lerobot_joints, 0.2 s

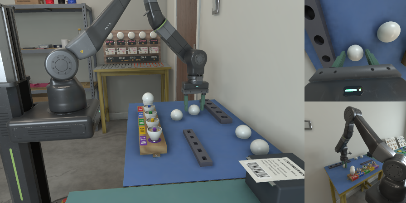R joints -11 55 81 0 45 101, 602 36 826, -1 0 -100, -100 1 1, 63. Torso joints 472. Base. Camera 316 -899 1148, 10 95 -29, 99 -11 -2
{"j1.pos": -10.7, "j2.pos": 54.6, "j3.pos": 80.9, "j4.pos": -0.1, "j5.pos": 44.8, "j6.pos": 101.5, "grip.pos": 57, "t1.pos": 472.2, "forward.pos": 0.0, "left.pos": 0.0, "turn_left.pos": 0.0}

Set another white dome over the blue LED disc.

{"j1.pos": -10.6, "j2.pos": 55.2, "j3.pos": 81.0, "j4.pos": -0.1, "j5.pos": 43.9, "j6.pos": 101.5, "grip.pos": 57, "t1.pos": 472.2, "forward.pos": 0.0, "left.pos": 0.1, "turn_left.pos": 0.0}
